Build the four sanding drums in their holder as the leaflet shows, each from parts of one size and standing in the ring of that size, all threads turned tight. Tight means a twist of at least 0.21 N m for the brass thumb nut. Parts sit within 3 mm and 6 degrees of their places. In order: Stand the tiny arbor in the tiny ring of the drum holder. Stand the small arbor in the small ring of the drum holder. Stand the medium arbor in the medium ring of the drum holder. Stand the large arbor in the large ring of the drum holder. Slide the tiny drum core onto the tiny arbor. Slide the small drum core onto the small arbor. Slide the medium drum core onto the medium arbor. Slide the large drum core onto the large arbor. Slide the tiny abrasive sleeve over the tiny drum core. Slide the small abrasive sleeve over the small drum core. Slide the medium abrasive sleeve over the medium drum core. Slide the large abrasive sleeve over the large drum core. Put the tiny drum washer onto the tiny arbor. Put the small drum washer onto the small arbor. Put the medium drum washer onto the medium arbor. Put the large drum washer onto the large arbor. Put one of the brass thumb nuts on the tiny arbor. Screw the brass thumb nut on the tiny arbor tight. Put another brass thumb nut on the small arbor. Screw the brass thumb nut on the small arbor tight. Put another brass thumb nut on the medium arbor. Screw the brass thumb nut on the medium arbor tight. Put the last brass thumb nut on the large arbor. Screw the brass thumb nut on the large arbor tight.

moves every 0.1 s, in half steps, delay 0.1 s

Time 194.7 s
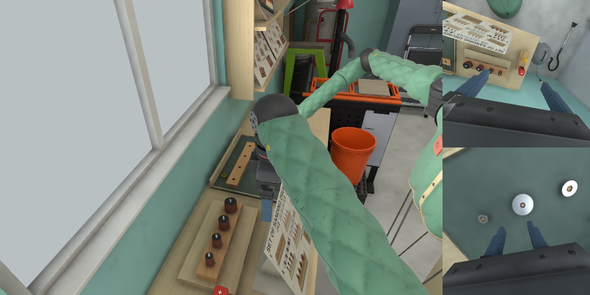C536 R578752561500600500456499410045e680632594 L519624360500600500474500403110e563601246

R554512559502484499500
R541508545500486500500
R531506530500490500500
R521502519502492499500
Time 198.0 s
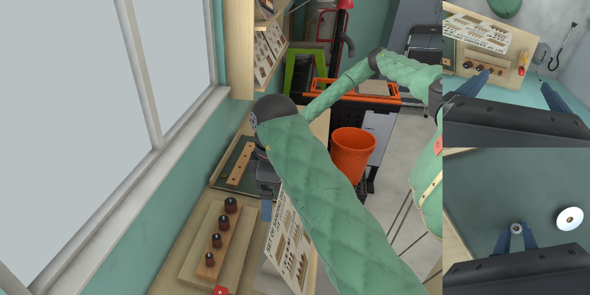C536 R590762574500600500468500405024e692632594 L519624360500600500474500403110e563601246

R478460464
R462458442
R447458427
R441460414
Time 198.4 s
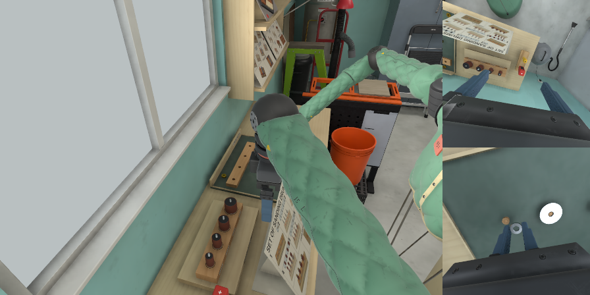C536 R585754567500600500468500405024e689631594 L519624360500600500474500403110e563601246

R441464414
R438464413e412504493
R438466413
R440464413
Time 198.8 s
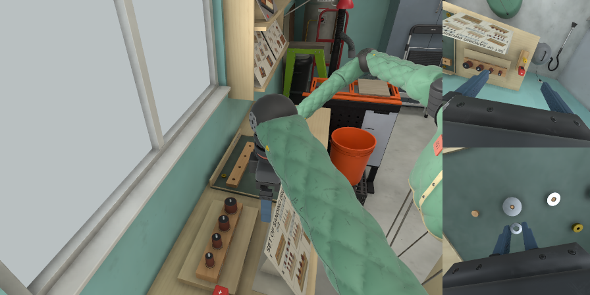C536 R572747549500600500468500405024e675632593 L519624360500600500474500403110e563601246

R440466413
R438466413
R439468415e402504475
R438466413e398498470
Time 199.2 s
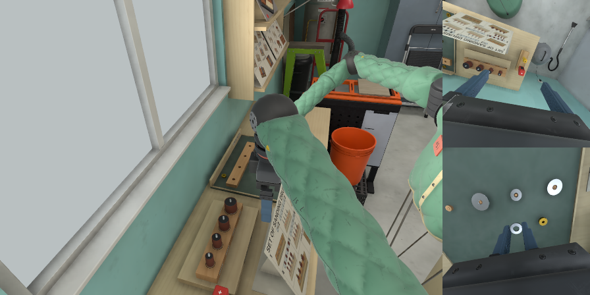C536 R558740530500600500468500405024e657633590 L519624360500600500474500403110e563601246

R439466415
R442468416
R438468413
R440470413
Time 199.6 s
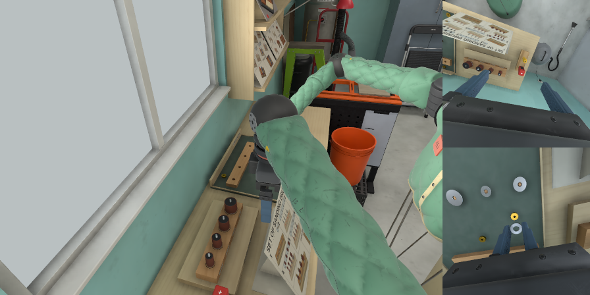C536 R544733511500600500468500405024e638633584 L519625360500600500474500403110e563601246

R441472414e405500452
R440474413
R443478414
R444480411
